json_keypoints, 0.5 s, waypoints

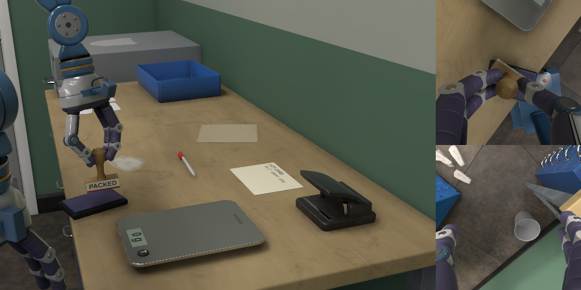R 659 -226 92, 0 0 -100, 0 100 0, 126, tips 0 -75 146, 12 74 147, -12 74 147. L 469 187 106, 20 -5 -98, -24 -97 0, 19, tips 0 19 145, 12 -16 146, -12 -19 147. Camera 1105 -581 460, -43 84 -33, 89 45 -3
{"right": {"points": [659.3, -225.7, 211.6, 658.7, -298.7, 91.6, 658.7, -152.6, 91.6], "thumb": [0.0, -74.9, 145.6], "index": [11.5, 73.6, 146.7], "middle": [-11.5, 73.6, 146.7]}, "left": {"points": [444.1, 193.0, 223.7, 463.9, 167.8, 106.4, 473.4, 205.9, 106.4], "thumb": [0.0, 19.1, 145.3], "index": [11.5, -15.9, 145.9], "middle": [-11.5, -18.6, 146.7]}}

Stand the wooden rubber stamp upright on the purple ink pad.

{"right": {"points": [659.4, -225.3, 211.3, 659.2, -298.4, 91.3, 659.2, -152.3, 91.3]}, "left": {"points": [430.2, 193.9, 206.7, 450.7, 175.4, 89.3, 456.9, 199.1, 89.2], "thumb": [0.0, 16.2, 144.3], "index": [11.5, -13.9, 145.9], "middle": [-11.5, -14.7, 145.6]}}
